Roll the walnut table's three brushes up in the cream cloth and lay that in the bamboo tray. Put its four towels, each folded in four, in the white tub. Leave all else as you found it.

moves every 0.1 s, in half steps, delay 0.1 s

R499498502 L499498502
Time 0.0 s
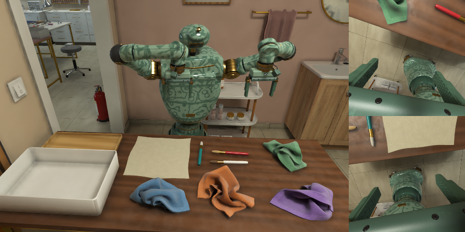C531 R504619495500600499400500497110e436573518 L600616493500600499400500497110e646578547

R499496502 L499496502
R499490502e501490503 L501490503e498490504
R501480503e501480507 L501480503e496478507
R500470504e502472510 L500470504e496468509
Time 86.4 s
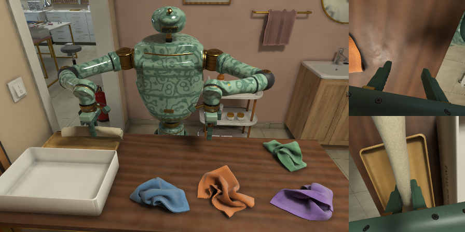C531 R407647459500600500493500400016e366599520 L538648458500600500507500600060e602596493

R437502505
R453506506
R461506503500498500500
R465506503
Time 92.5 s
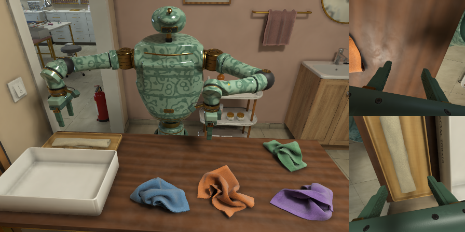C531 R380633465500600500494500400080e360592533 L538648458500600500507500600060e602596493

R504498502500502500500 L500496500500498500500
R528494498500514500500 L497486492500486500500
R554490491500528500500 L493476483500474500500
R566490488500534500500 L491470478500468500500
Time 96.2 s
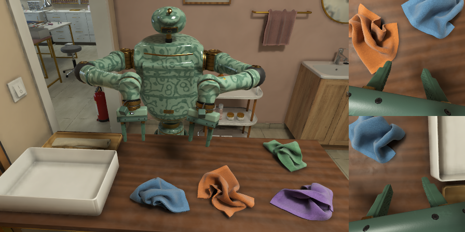C531 R461633427502597475400499492059e403584485 L523633422487597477412500548060e586587479

B515500500
B518500500
B520500500
B521500500
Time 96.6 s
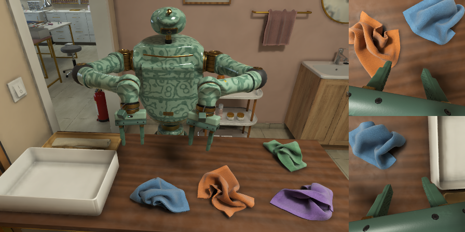C531 R460632421502597474400499492059e403584480 L523632416487597477412500548060e586587474

B521500500
B522500500
B522500500
B522500500
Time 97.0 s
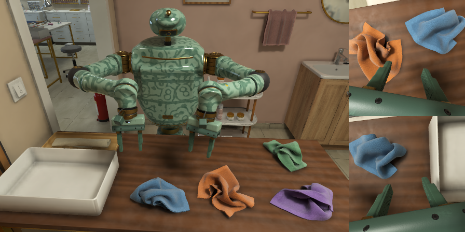C531 R460632411502597474400499492059e402584468 L522632406487597477412500548060e585587463

B521500500
B520500500
B518500500
B517500500
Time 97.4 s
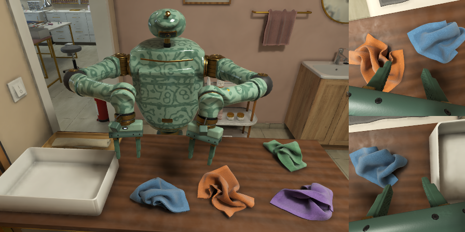C531 R459633402502597475400499492059e402584460 L521633397487597477412500548060e584587454

B515500500
B512500500
B509500500
B507500500
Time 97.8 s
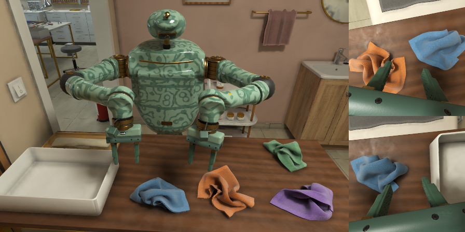C531 R459633396502597475400499492059e401584454 L521633391487597478412500548060e584587449

B504500500
hold
hold
hold
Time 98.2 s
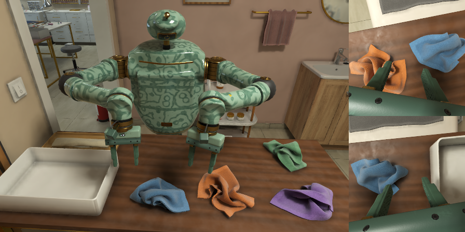C531 R459633394502597475400499492059e401584453 L521633389487597477412500548060e584587448

hold
hold
R506506505502486501500 L496506498501514498500
R511514510503470504500 L491512496501530494500
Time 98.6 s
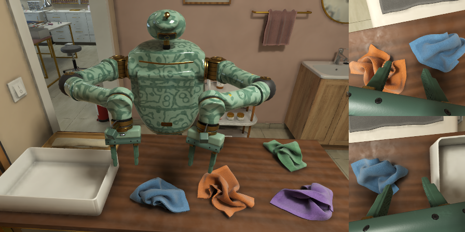C531 R459633394502597475400499491059e401585453 L521633389487597478413500549060e584587447

R513518511504464504500 L488518492501536494500
R513520509504464504500 L488518492501536494497
R513518509504464504500 L492516494501536494497
R513518511504464504497 L492516494501536494500
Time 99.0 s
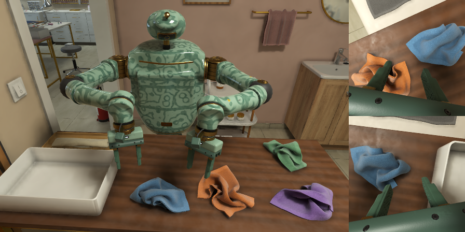C531 R462637396505598479406497465059e402589453 L519636388487597482428503570057e579591446

R512518512504464504500 L490516493501534494500
R513518511504464504500 L490516493501534494500
R513518511504464504500 L490516493503536495500
R513518511504464504500 L490516493503536495500
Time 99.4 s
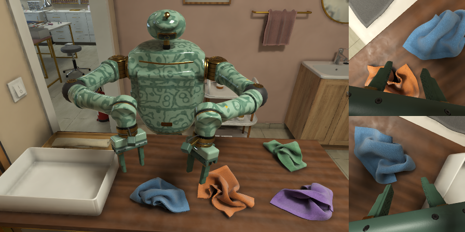C531 R464641398506598484419495441056e404592452 L517640386487598487449505586057e574594444

R513518511504464504500 L490516493501534494500
R513518511504466504500 L490516493499534493500
R511518510504466506500 L492516494501536494500
R511518510504464506500 L492516494501536494497
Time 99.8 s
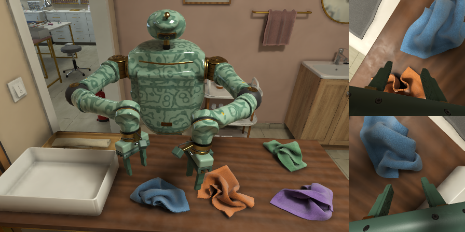C531 R467645400506599488435495424056e406595451 L515644384489599491471505595057e570596443

R513518511504464504500 L490516493501534494500
R513516511504464504497 L493516492501534494500
R513518511504464504500 L493516492501534494500
R513518511504464504500 L490516493501536494500
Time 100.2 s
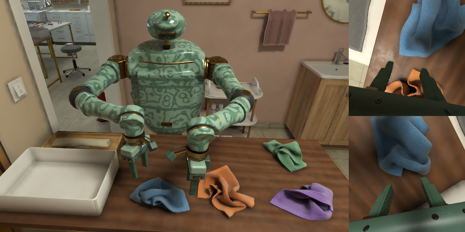C531 R469649402504600494461496408053e410599450 L513648382492600496500504600054e562599441

R511518510504466504500 L490516493501536494500
R510518512504466504500 L493516492501534494500
R510518512504464504500 L493516492501534494500
R509516509504466504500 L491516491501536494497
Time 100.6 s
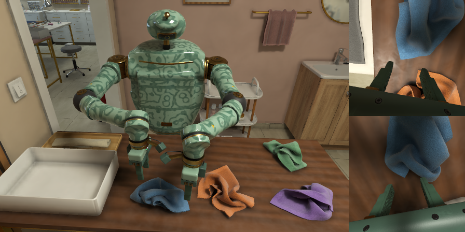C531 R472653405502600498487498401053e414602450 L511652380495600499526502596054e554600441

R508510506503480504500 L491516491501536494500
L492514494501532494500
L495508497500520496500
R499498502500500500500 L498502499
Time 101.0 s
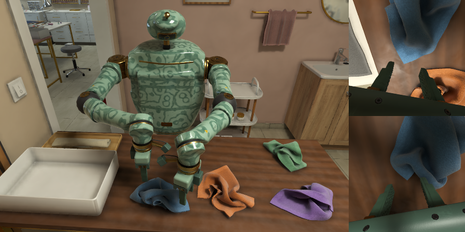C531 R473655405500600500499500400053e416603450 L510655379500600501549499587051e546601441

hold
R500498500
hold
hold
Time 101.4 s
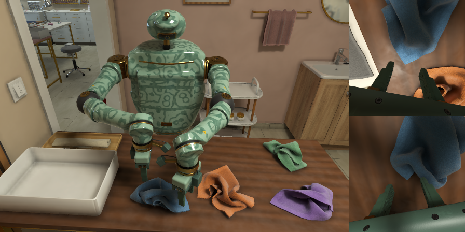C531 R473655405500600500500500400053e416603450 L509655378500600501550499586051e546601441

hold
R506520501500506500497 L496520503500502500494
R511542501500514500500 L493542505500504500500
R513554500500516500497 L491552509500504500493
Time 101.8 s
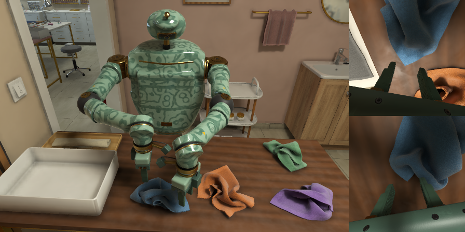C531 R474660405500600500495500400050e417605450 L509660379500600501551499586045e545603441

R512550499500516500500 L492548507498504499500
R506538501500510500497 L495540506
R504526502 L496526503499502502500
R501514503498500499497 L500512500
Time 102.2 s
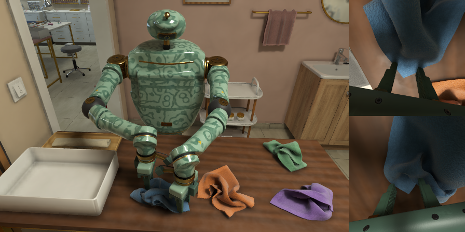C531 R476668405500600500487500401043e419610450 L507668380500600500553500585038e544607442

R499510502500500500500 L501504498500500500500
R501510503502500501497
hold
R500510504503500499497
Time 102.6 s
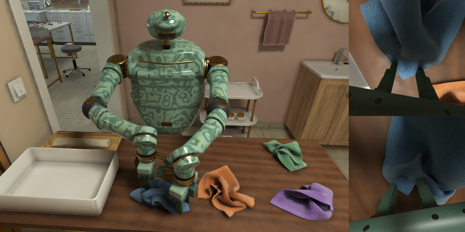C531 R476668405500600499487499401038e419610450 L508669380500600500553500585038e543607442

hold
R500506504 L500502500
R500504504
R500504504
hold
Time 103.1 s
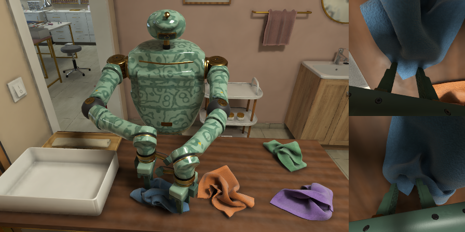C531 R476668405500600499487499401036e419610451 L508669380500600500553500585038e543608442

R501504503
hold
hold
R501504503502498501495 L500502500500500500494
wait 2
R500504504503500499500
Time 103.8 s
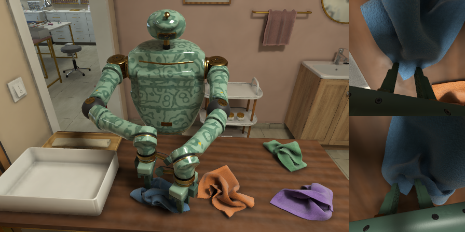C531 R476668405500600499488499401031e419610450 L507669380500600500553500585032e543607442

R501504503503500499494 L502502501500500500495
hold
hold
R499504502502500501495 L502502501500500500495
